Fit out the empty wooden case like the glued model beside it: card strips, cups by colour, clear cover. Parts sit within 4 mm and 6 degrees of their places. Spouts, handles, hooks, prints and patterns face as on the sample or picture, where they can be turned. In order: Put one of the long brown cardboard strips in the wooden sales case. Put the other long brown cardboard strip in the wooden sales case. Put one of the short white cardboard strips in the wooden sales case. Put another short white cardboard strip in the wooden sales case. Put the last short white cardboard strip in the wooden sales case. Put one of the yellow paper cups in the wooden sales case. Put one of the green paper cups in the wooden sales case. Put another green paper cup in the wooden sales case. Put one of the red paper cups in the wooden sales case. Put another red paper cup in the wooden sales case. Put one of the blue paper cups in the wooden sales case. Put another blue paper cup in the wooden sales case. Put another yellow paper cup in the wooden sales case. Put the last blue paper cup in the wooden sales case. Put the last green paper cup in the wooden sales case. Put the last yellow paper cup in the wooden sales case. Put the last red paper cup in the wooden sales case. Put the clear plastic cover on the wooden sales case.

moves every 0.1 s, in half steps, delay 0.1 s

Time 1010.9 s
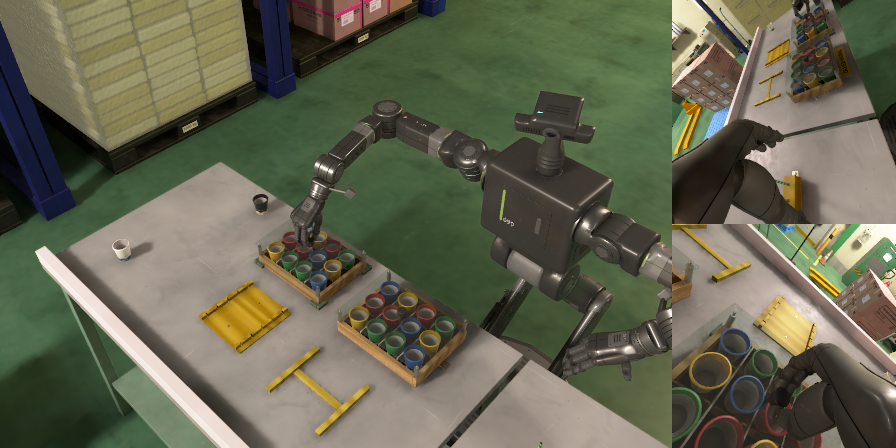C542 R469828599499600500432499427016t514531624i523563625m506561625r490543556l478542551e529778682 L627788452500600500594500467096t515512623i521394624m504394625r487393622l472396602e709772474

R500512500
R500510500
R500512500
R500510500
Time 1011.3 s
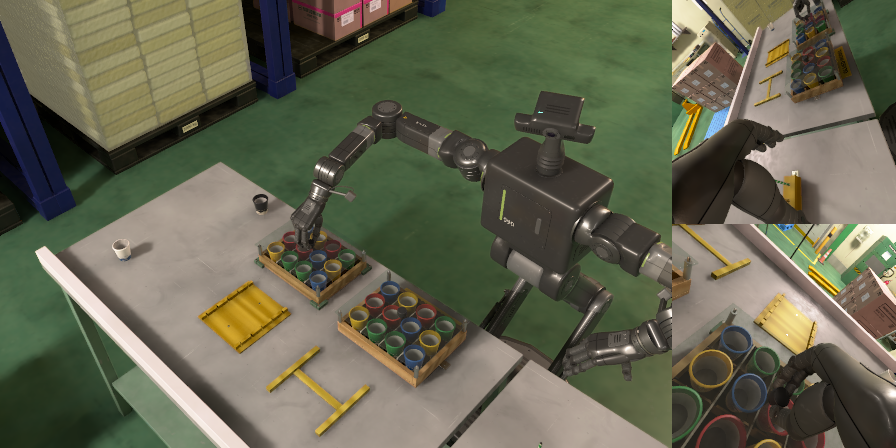C542 R469830599499600500432499427016t515531624i524563625m506561625r490543556l478542551e529778682 L627788452500600500594500467096t515512623i521394624m504394625r487393622l472396602e709772474

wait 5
R498500501
hold
hold
R500500500
hold
R500502500t502524491i498490496m500487493
Rt501511497i499495499m500494497
Rt500499500i500501500m499500500
Rm499501500
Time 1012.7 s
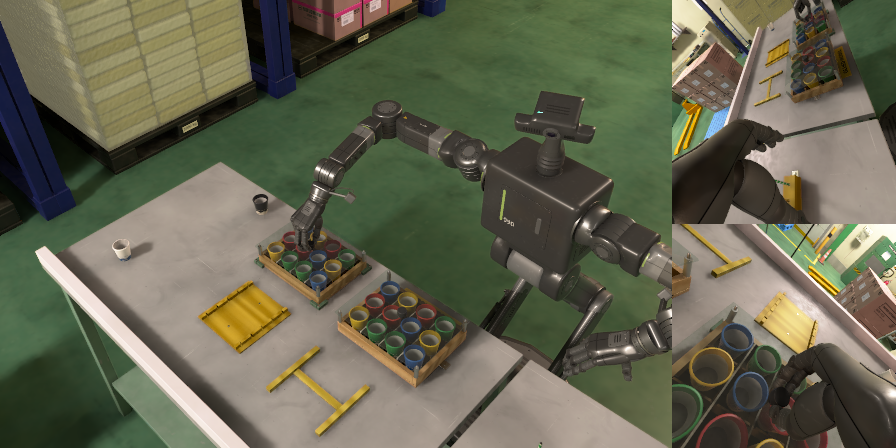C542 R469831600499600500432499427017t515531624i524563625m506562625r490543556l478542551e529778682 L627788452500600500594500467096t515512623i521394624m504394625r487393622l472396602e709772474

Rt500499500i500501500m500501500
Rt500498500i500502500m500502500
Rt500496500i500504500m500503500
Rt500491500i500510500m500511500r500498503l500498503
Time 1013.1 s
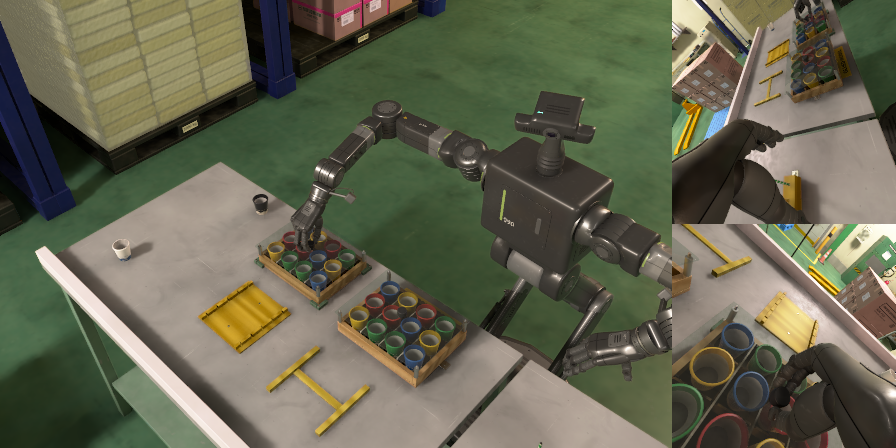C542 R469832600499600500432499427022t515528624i524566625m505564625r490543556l478542551e529778682 L627788452500600500594500467096t515512623i521394624m504394625r487393622l472396602e709772474

Ri500508500m501509500r500499503
Rt500496500i500504500m501505500r500498506l501498506
Rr500499504l501500504
R497484499l500500502
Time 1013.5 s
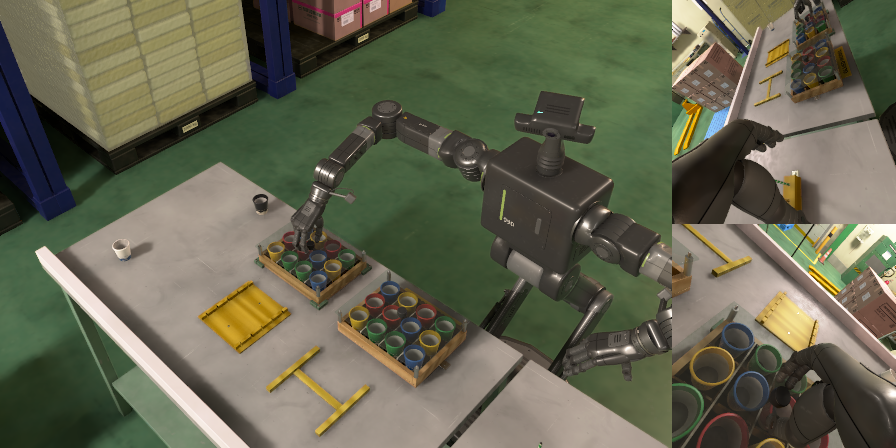C542 R469832600499600500432499427038t515520624i524574625m506573625r490541561l478540556e529778682 L627788452500600500594500467096t515512623i521394624m504394625r487393622l472396602e709772474

R495464498r500500502l500500502
R465452491r500500502
R426454482r500500502
R392462474r500500502l500500501
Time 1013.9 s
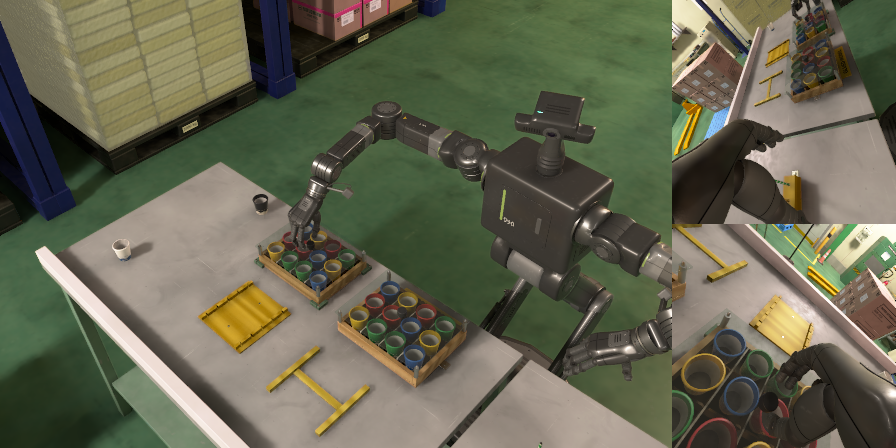C542 R465825599499600500432499427038t515520624i524574625m506573625r490541564l478540558e529779681 L627788452500600499594500467096t515512623i521394624m504394625r487393622l472396602e709772474

R380468472e438530414
R375468475501500502500e437516403
R375464481r500499501l501499501
R391456501
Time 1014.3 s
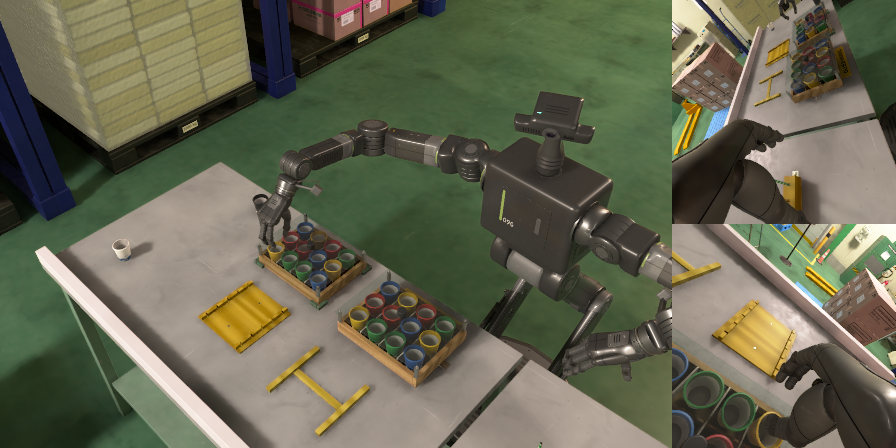C542 R443819594499600500432499427038t515520624i524574625m506573625r490541565l478540559e518784666 L626788452500600500594500467096t515512623i521394624m504394625r487393622l472396602e709772474

R412448524
R462444552
R522450573
R574460583
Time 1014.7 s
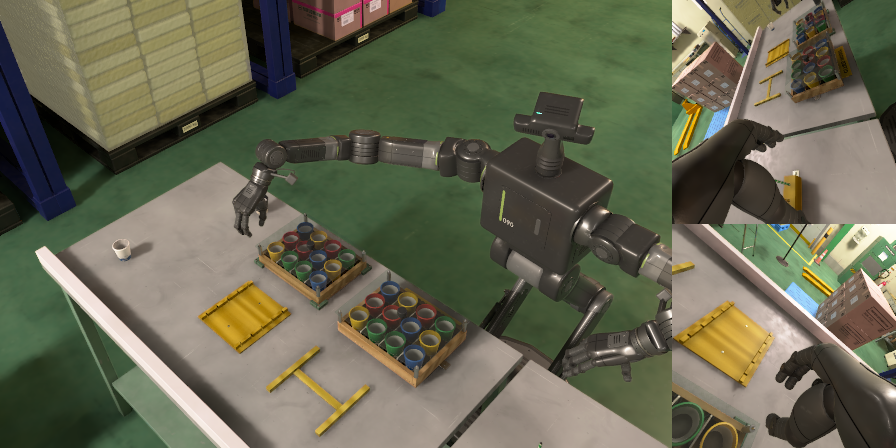C542 R430811599499600500432499427038t515521624i524574625m506573625r490540566l479539560e511782652 L626788452500600500594500467096t515512623i521394624m504394625r487393622l472396602e709772474

R598468583
R606476575
R605482569
R592488555
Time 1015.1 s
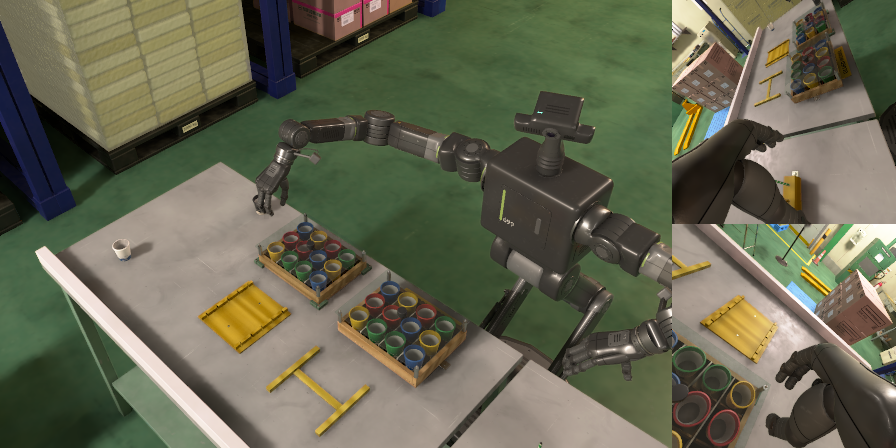C542 R447805614497600500432498427038t515521624i524574625m506573625r490540566l479539560e522780673 L627788453500600500594500467096t515512623i521394624m504394625r487393622l472396602e709772474

R573494542
R546500523
hold
R504502500
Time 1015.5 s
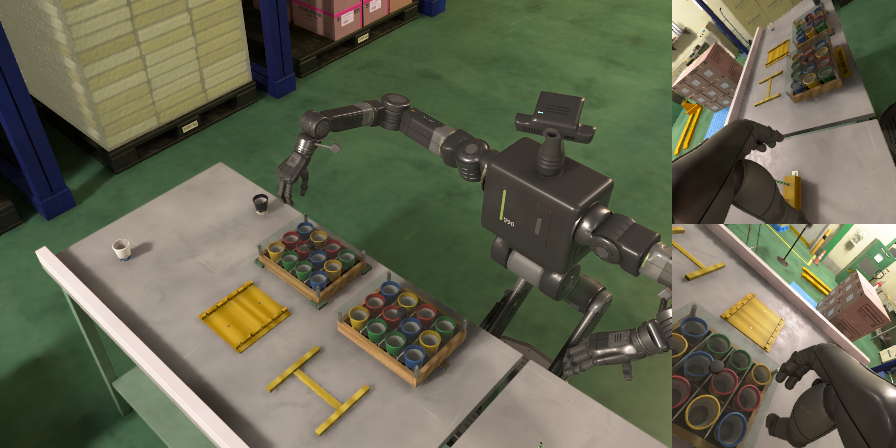C542 R459804622497600500432498427038t515521624i524574625m506573625r490540566l479539560e534774686 L627788453500600500594500467096t515512623i521394624m504394625r487393622l472396602e709772474

hold
hold
R500498500
hold
hold
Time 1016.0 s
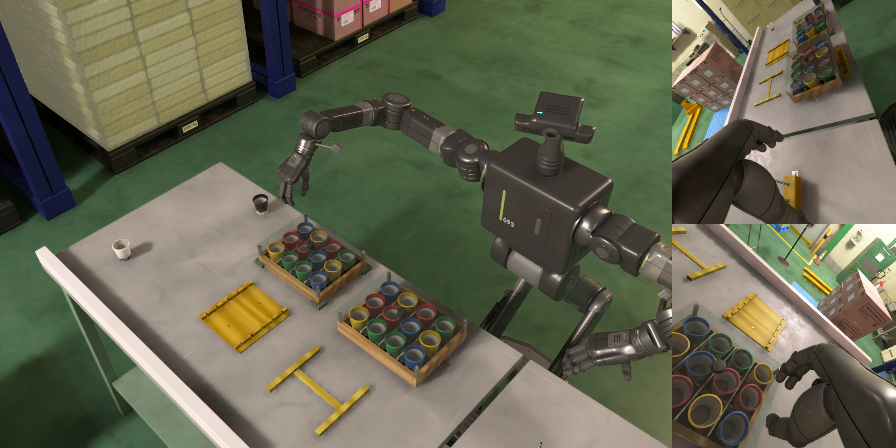C542 R460804621498600500432499427038t515521624i524574625m506573625r490540566l479539560e535774687 L627788452500600499594500467096t515512623i521394624m504394625r487393622l472396602e709772474

hold
hold
hold
hold
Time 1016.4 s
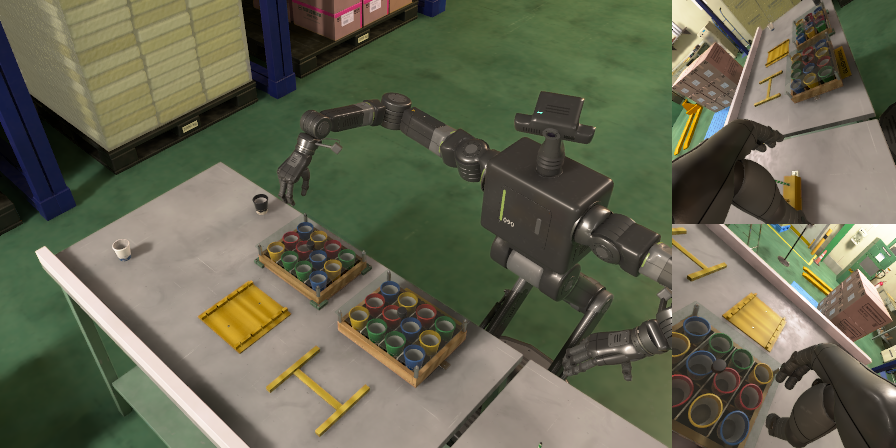C542 R460804622498600500432499427038t515521624i524574625m506573625r490540566l479539560e535774687 L627788452500600499594500467096t515512623i521394624m504394625r487393622l472396602e709772474

hold
hold
hold
